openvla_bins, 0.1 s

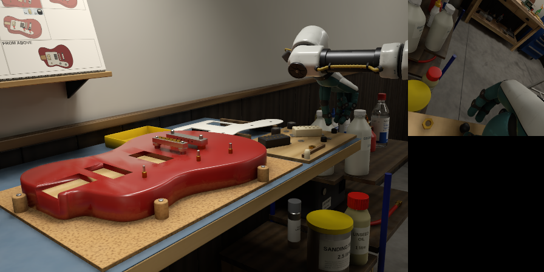R 344 -44 1018, 4 97 24, 88 -14 45, 21, tips 15 29 125, 24 65 125, 6 65 125, -10 40 66, -22 39 59. Base. Camera 258, -4 -97 -24

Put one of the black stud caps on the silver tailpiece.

128 129 128 128 125 127 56 128 128 128 128 128 128 128 128 128 128 128 128 128 128 128 128 128 128
